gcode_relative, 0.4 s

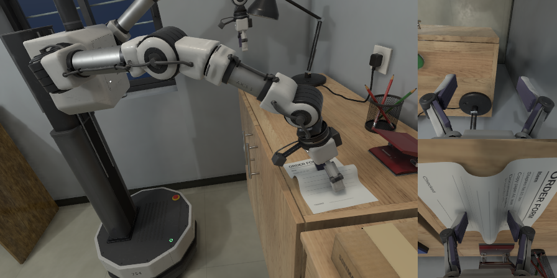R 760 -496 874, 35 3 -94, -8 100 0, 67. L 679 249 1056, 0 0 -100, 0 100 0, 96. Camera 508 -944 1302, -5 86 -51, 99 -4 -16

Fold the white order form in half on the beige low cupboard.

T1 G91 G1 X-1.5 Y-0.5 Z3.3 A-0.1 B0.1 C0.0 S51.4
T2 G91 G1 X0.3 Y-0.1 Z-0.2
